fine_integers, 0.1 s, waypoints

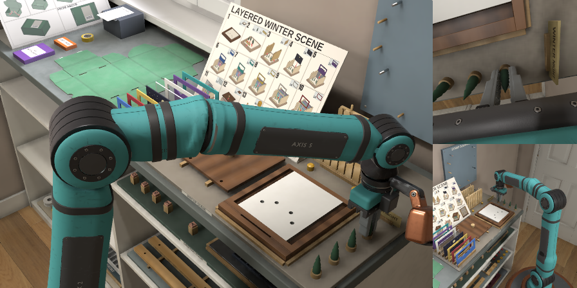R 698 -96 39, 0 0 -100, 96 29 0, 14. Base. Camera 61 -754 875, 33 74 -58, 91 -40 -1
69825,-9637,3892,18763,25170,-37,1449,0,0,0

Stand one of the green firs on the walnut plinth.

69825,-9637,4892,18611,25296,19,0,65,-61,1
